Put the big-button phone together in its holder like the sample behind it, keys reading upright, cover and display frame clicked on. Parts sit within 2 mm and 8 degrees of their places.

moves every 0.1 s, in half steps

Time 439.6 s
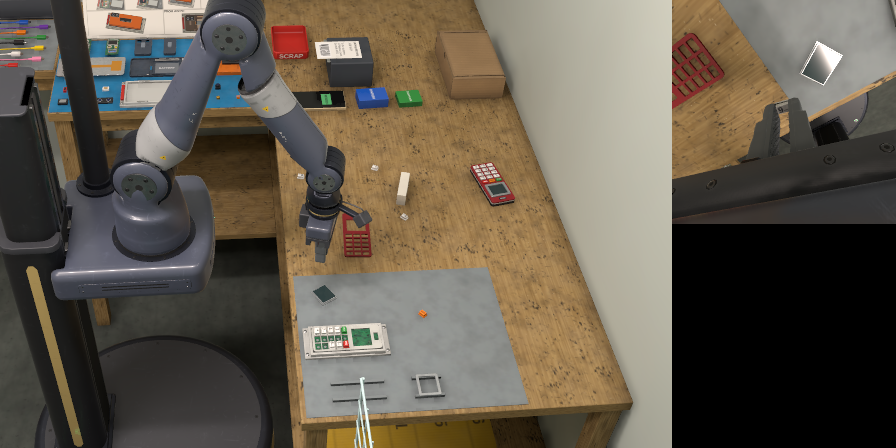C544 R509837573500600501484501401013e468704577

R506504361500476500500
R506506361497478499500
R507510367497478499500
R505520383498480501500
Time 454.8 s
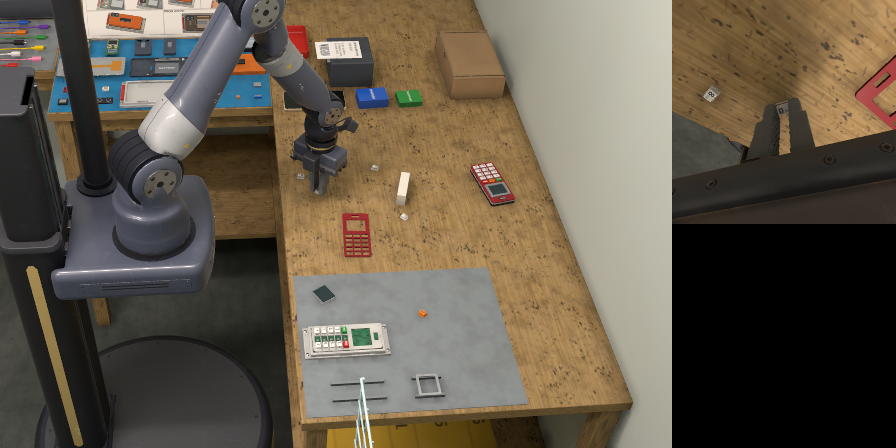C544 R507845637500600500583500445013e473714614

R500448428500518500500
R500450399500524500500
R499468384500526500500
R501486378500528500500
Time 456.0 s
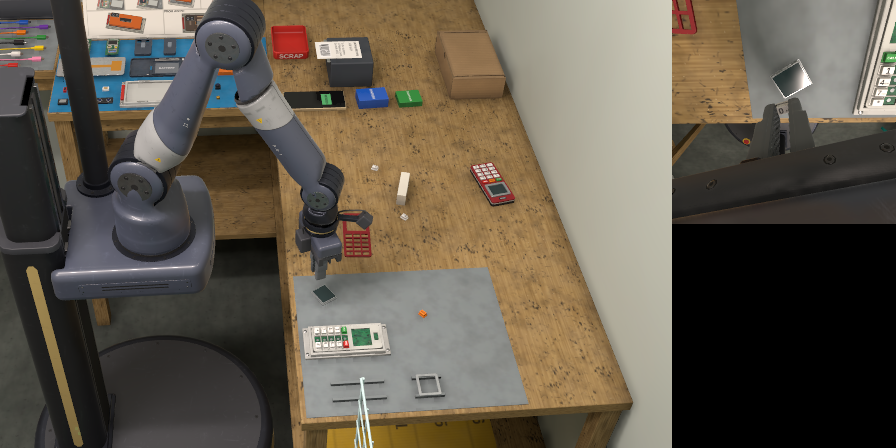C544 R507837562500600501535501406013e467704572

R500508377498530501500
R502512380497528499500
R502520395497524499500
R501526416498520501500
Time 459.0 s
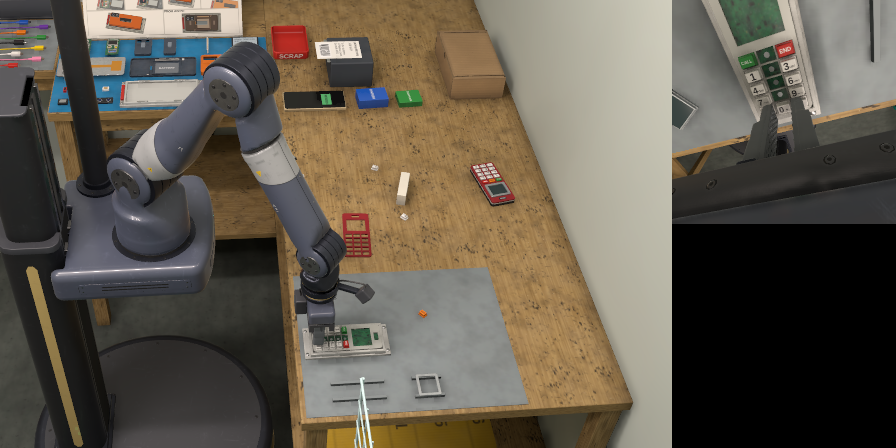C544 R507845532500600500511500401018e473712552

R497476508500504500500
R496466524500510500500
R494466554500524500504
R492478587500538500500
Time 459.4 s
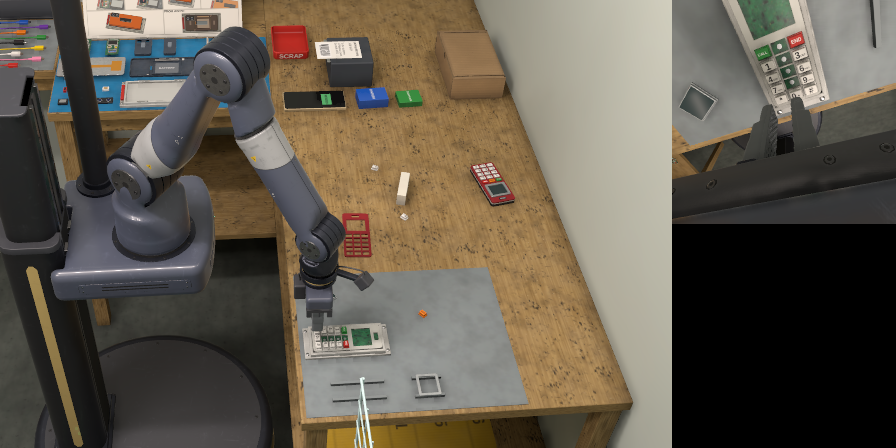C544 R507839537501600500502500400020e469708558

R488490611501548502505
R487496620501552502500
R486498623500552500504
R487500625500554500500
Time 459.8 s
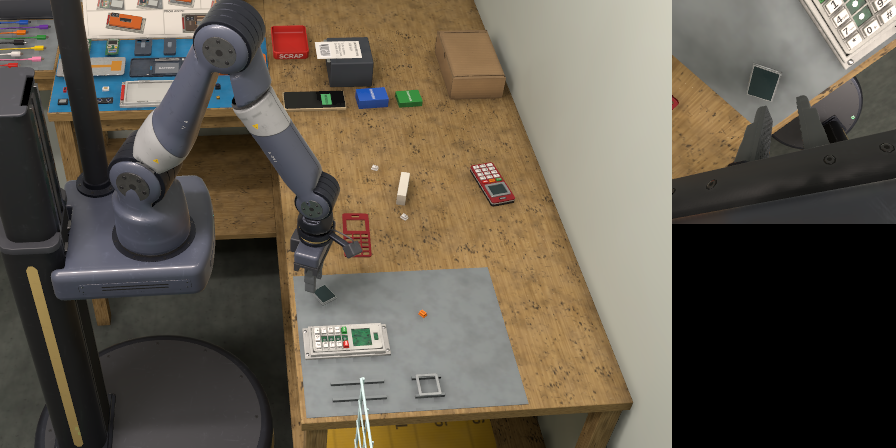C544 R505838563500600499466500406029e467704572

R487500625500554500500
R488500622502554499500
R488500622502554499500
R488500622503552501500
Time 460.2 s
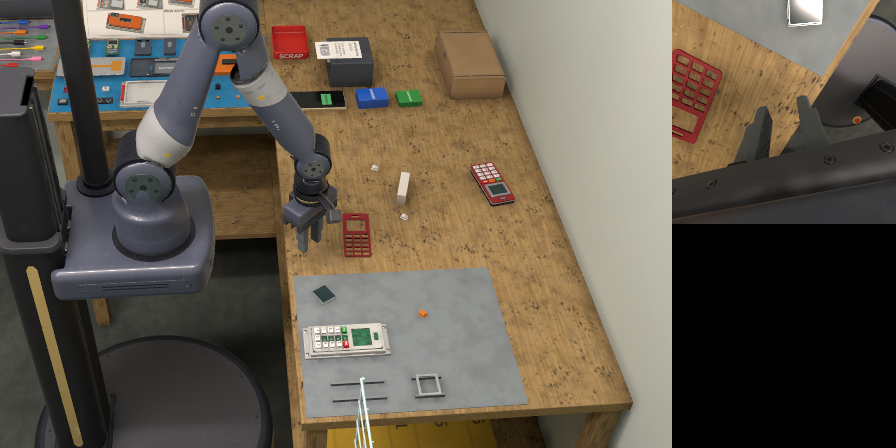C544 R502838590500600499431500427029e466703586

R489500624503552501500
R488500622502554499500
R487502625500554500500
R487504625501554502500
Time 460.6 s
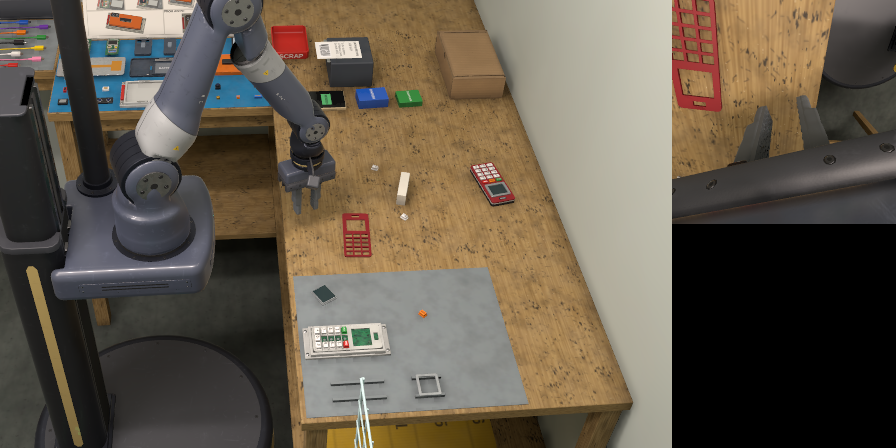C544 R500838616500600499409500459029e464704600

R489508624503554501500
R489516624502554499500
R490524612502548499500
R491530595502540499500
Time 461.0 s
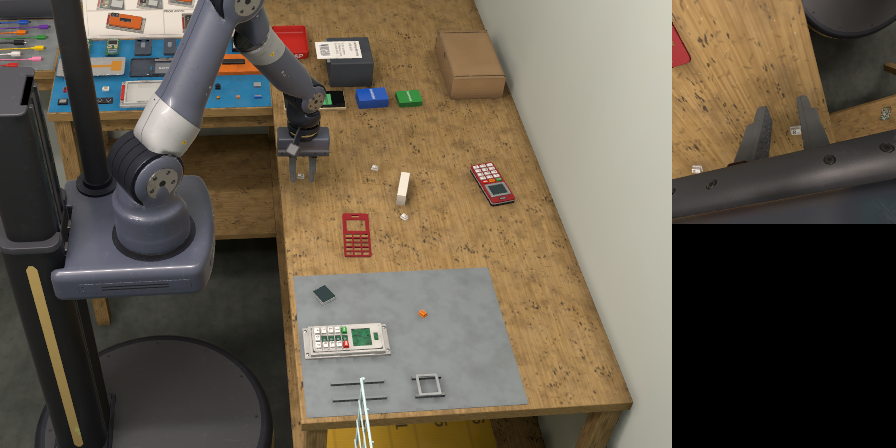C544 R497841643500600499400500497029e464710615

R494526569502530499500
R497518546503520501500
R499510522503512501500
R499504507
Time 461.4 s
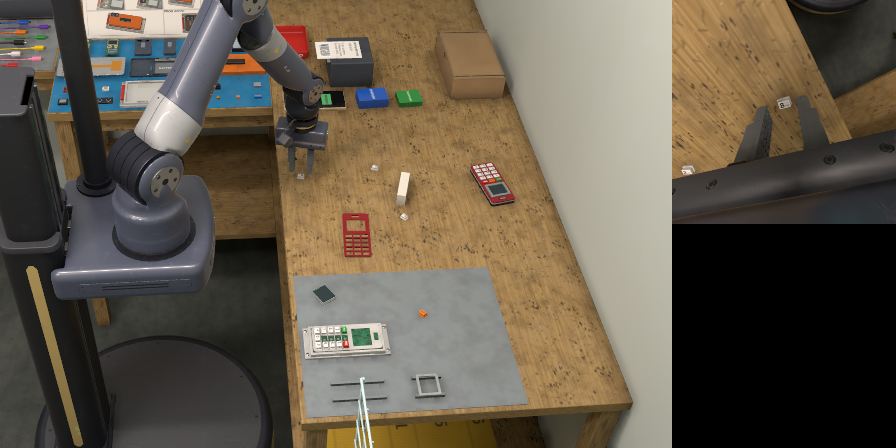C544 R496846654500600500401500514029e466714623

hold
hold
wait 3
R500498496
hold
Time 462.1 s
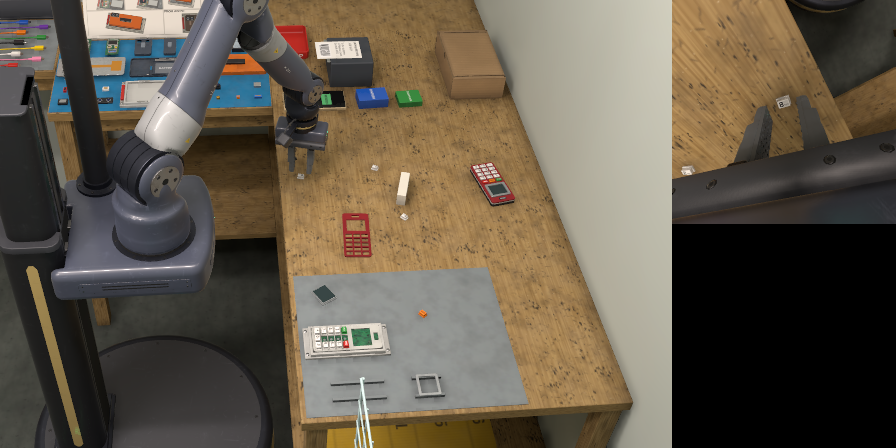C544 R496846654500600500401500514029e466714623

hold
hold
R499508498500500500491
R499518498
R500520500
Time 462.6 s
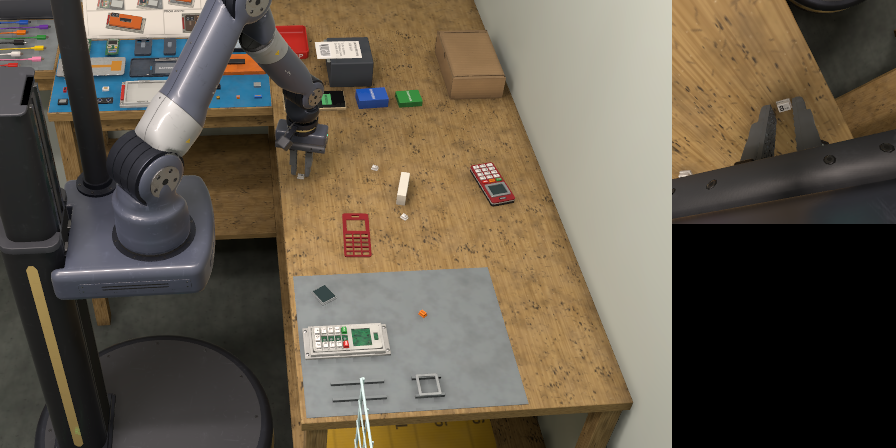C544 R496849654500600500401500514020e467716624

R499514498
R499506498
R499502498500500500490
hold
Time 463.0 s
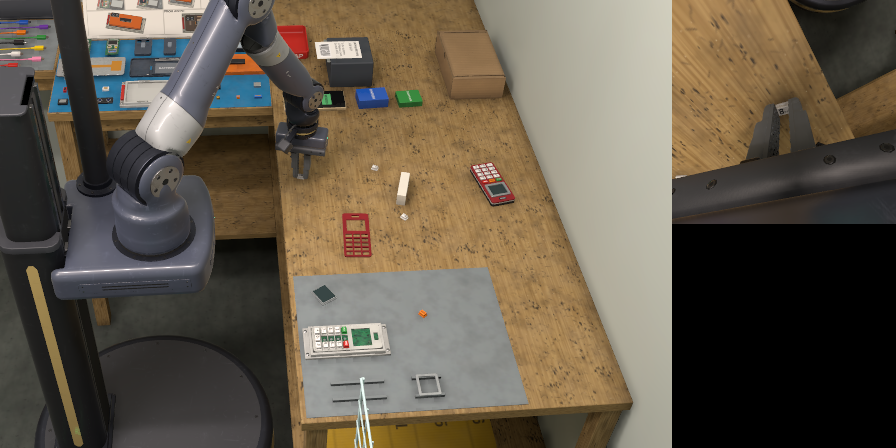C544 R496850654500600500401500514013e468717625

R499500498
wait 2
R499494498
R499484494500498500500
R502468481500492500500
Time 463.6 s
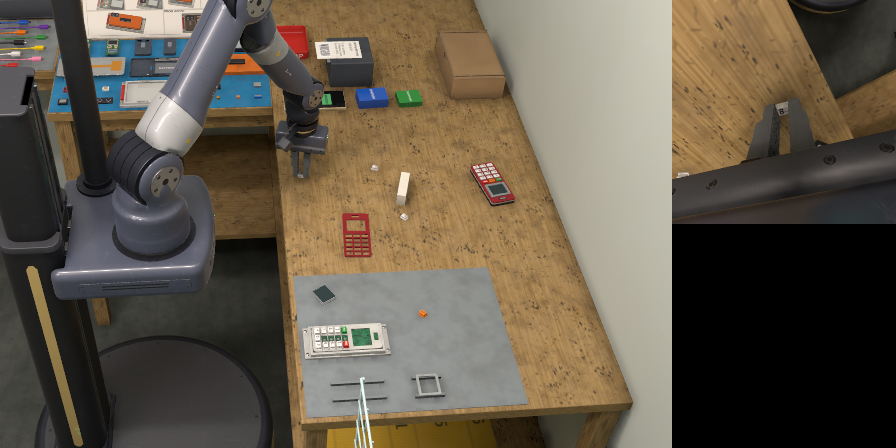C544 R496848653500600500401500513013e467716624

R505454463500484500500
R508448428500470500500
R510452398500458500500
R513468381502450499500
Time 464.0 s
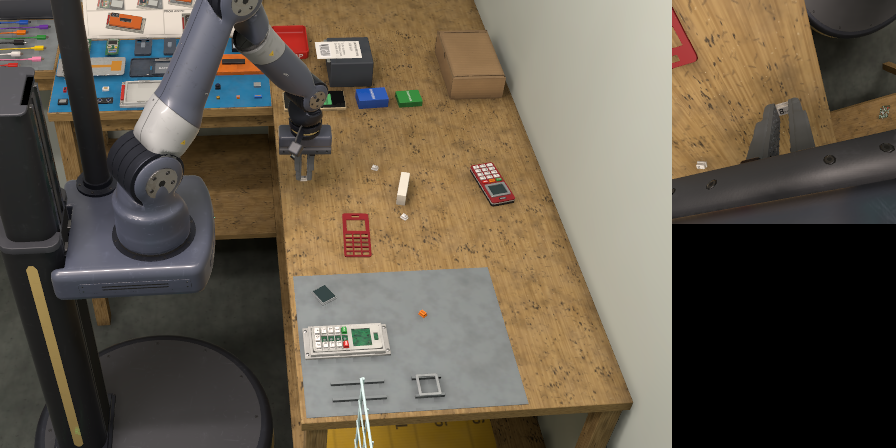C544 R499838636500600500401500488013e464708612

R514486377500448500500
R513496375500446500500
R514498377500446500500
R514498377499446498500
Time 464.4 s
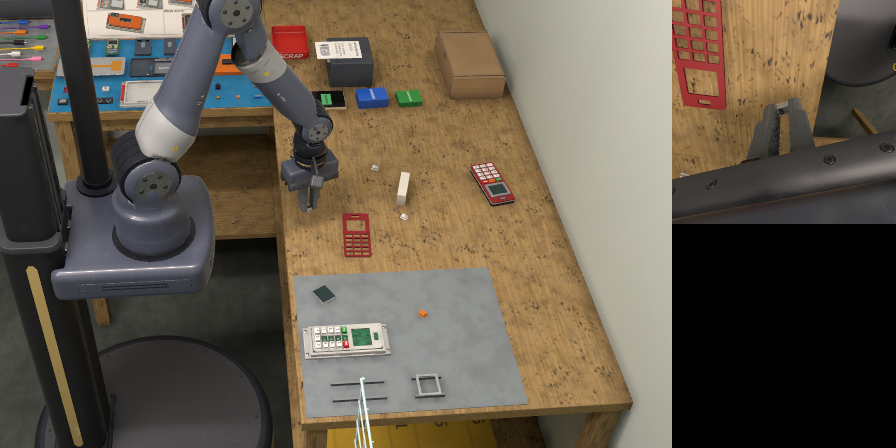C544 R502837609500600501414500450013e464704597

R514500377499448498500
R515500376497448499500
R515500376498446501500
R515500376500446500500
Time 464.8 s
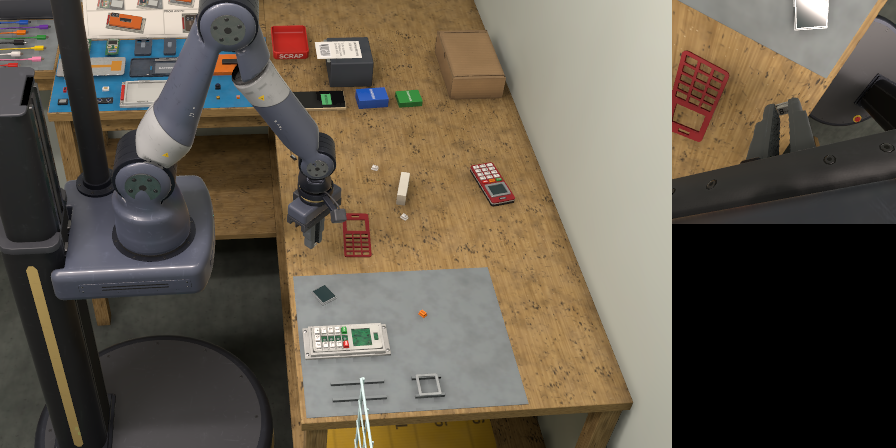C544 R505837583500600501440501420013e466703584

R516502373499446498500
R515502376497448499500
R515504376497448499500
R516508373498446501500
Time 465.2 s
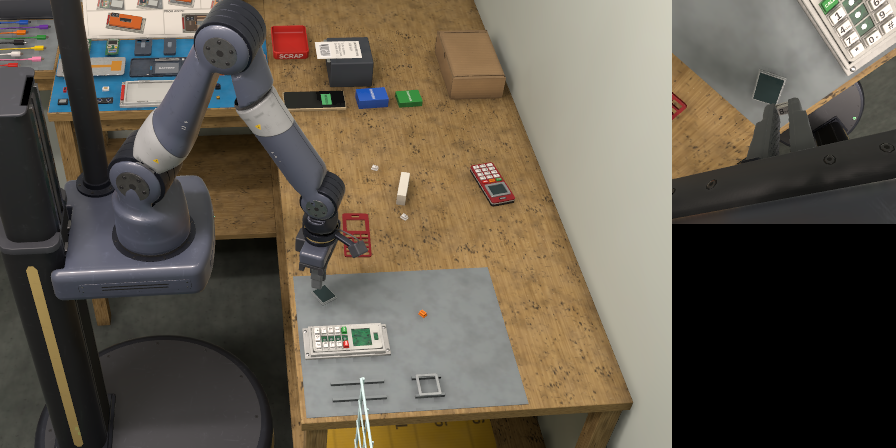C544 R508837556500600501475501403013e468704570

R516512378498448501500
R514520392499454498500
R510526416499462498500
R509522443497474499500
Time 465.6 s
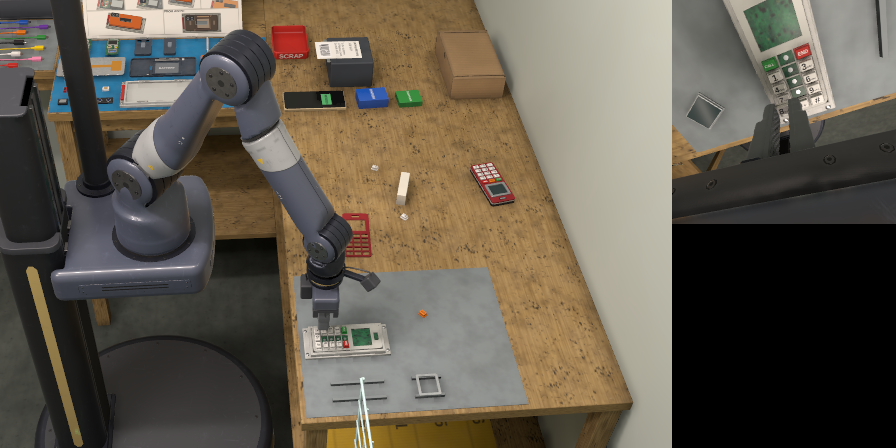C544 R510842535500600501507501400013e471710556

R506514464498486501500
R501506484498494501500
hold
R500500500
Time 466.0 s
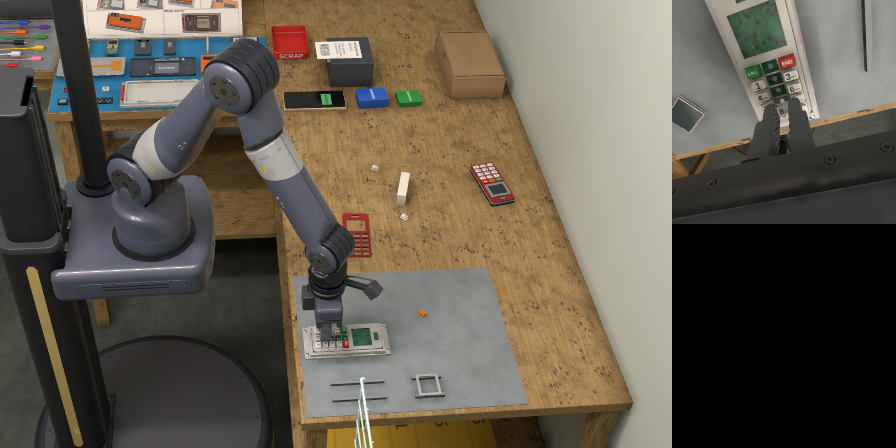C544 R511843532500600500511500401013e473712554

hold
hold
hold
R499500503
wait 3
R499504503
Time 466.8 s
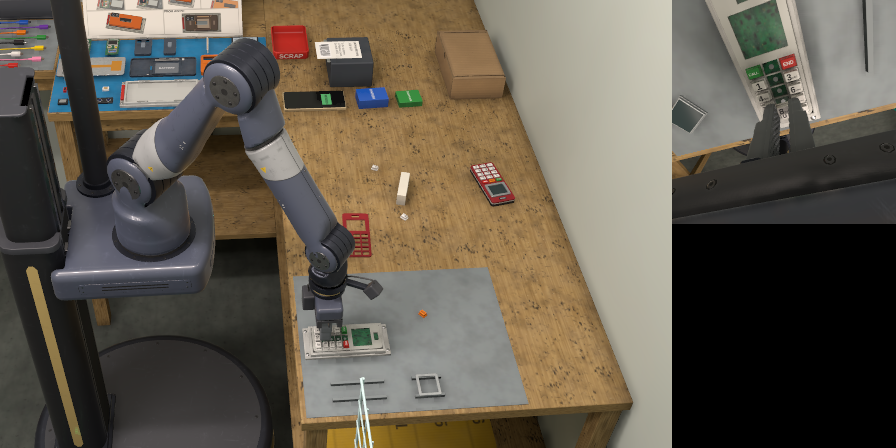C544 R511843532500600500511500401013e473712554

R499508503
R501510502
R500510500
hold
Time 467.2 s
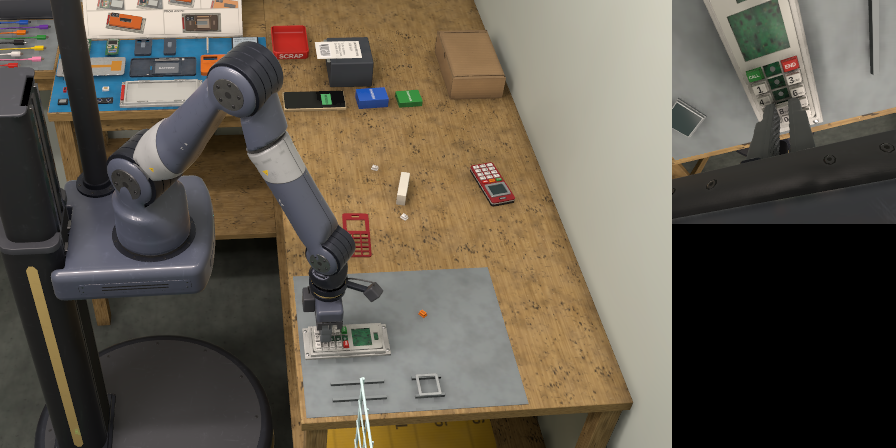C544 R511845532500600500511500401013e475713553

R498502501500500500505
hold
hold
hold
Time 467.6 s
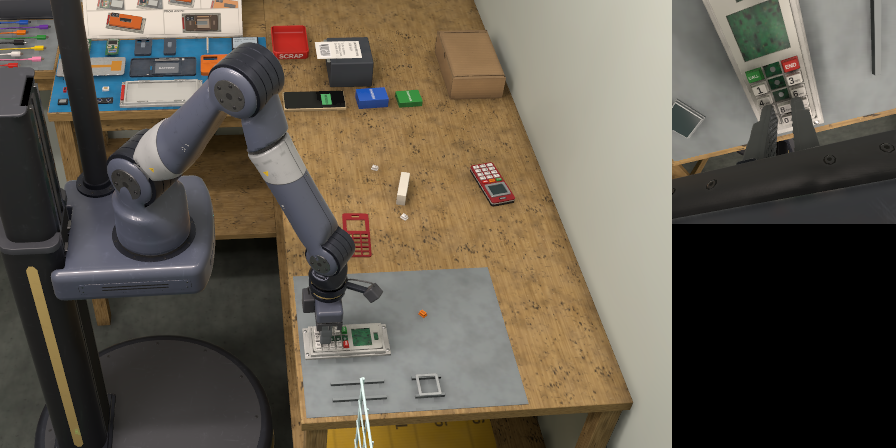C544 R511846532500600500511500401018e475713553

hold
R500492500
R501482502502502499500
R507470515500512500500
R515462533500526500506
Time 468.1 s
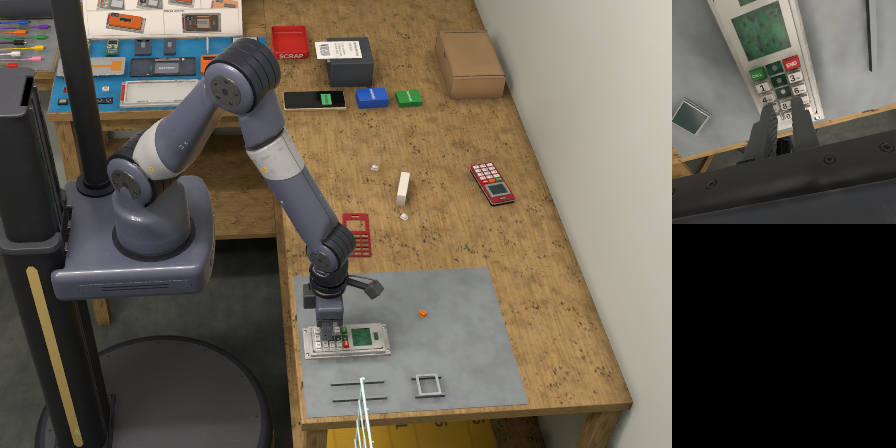C544 R512842534500600500507500400018e473711555

R531470567500550500500
R544484596500574500508
R551496611500584500500
R554498616500590500500
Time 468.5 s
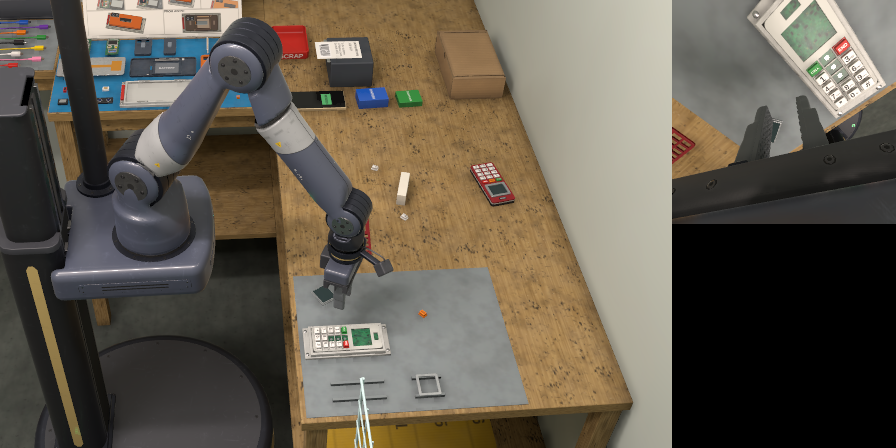C544 R521838552500600500460500408028e475709566

R555500618500592500500
R556500615500592500500
R555500618502592499500
R554500616502590499503
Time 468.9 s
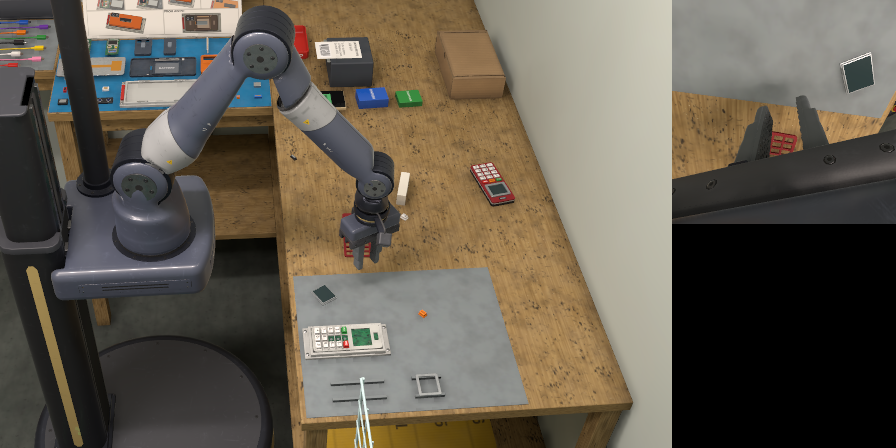C544 R533838577500600499411500454028e481712579

R556502617500592500500
R556506617500592500500
R556512615502592499500
R554520612502588499500
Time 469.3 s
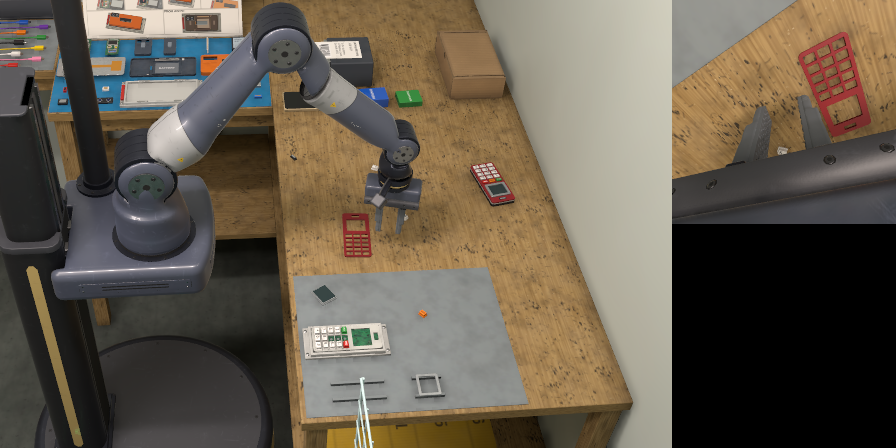C544 R545839603500600500402500521031e488719593

R544526596500576500500
R535530576500562500500
R524524553501544497500
R514514531501526497500
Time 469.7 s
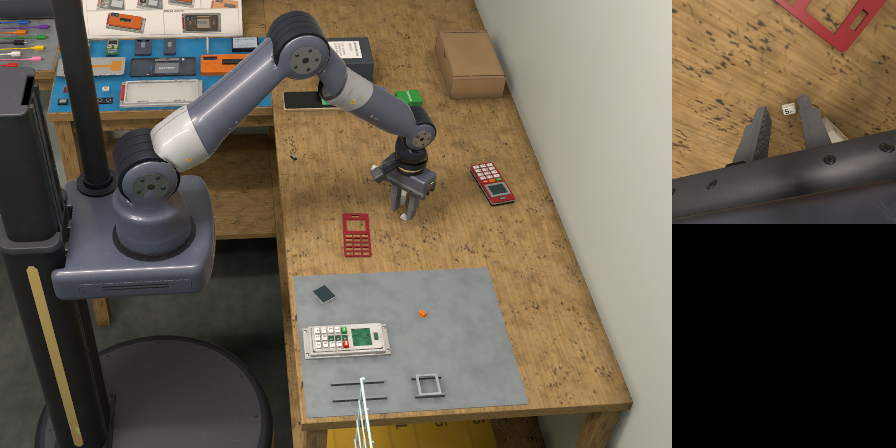C544 R553845621500600500422500563031e494729603

R506504513502512499500
hold
hold
hold
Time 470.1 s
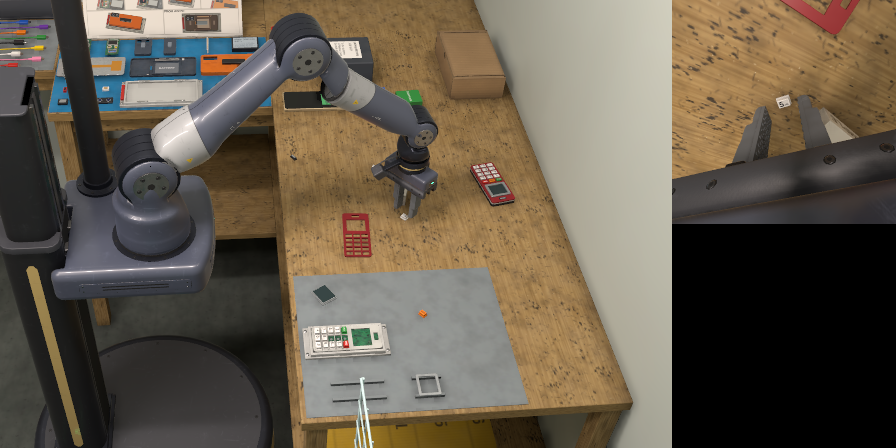C544 R554846623500600500426500567031e495730604

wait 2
R498498496
hold
R497498497
hold
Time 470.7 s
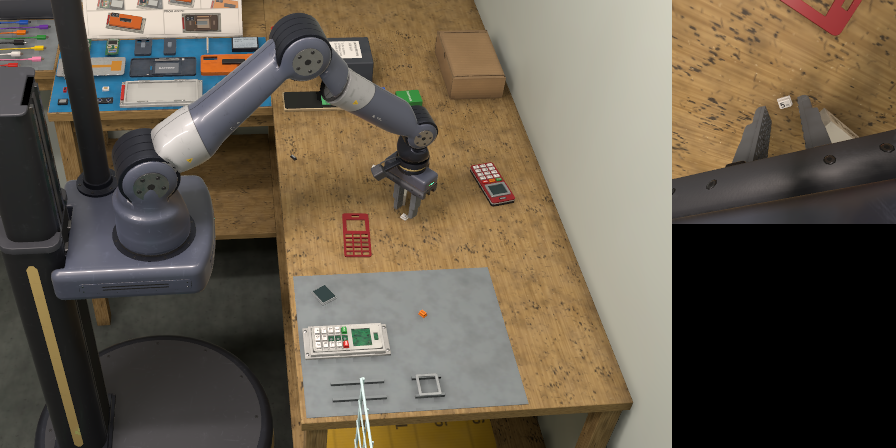C544 R554846622500600500426500567031e495730603

hold
R499498498
R499504498500500500489
R500512500
R498516501
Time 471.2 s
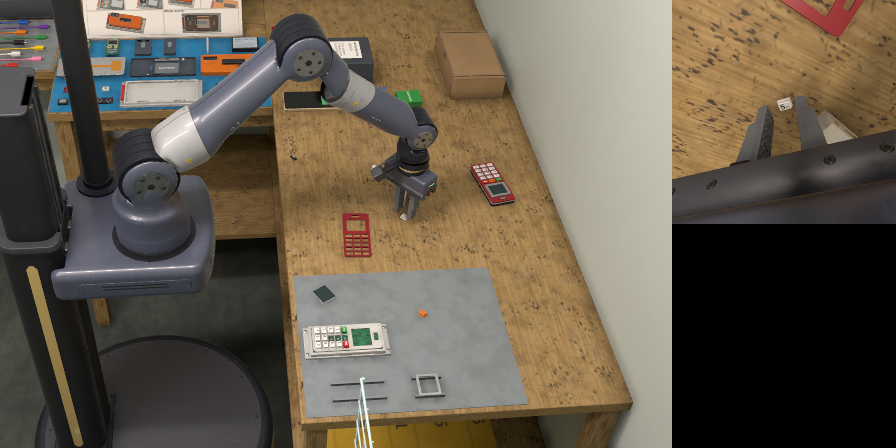C544 R554847622500600500426500567021e495731604

R498516501
R497510499
R499504498
R497502499499500498490
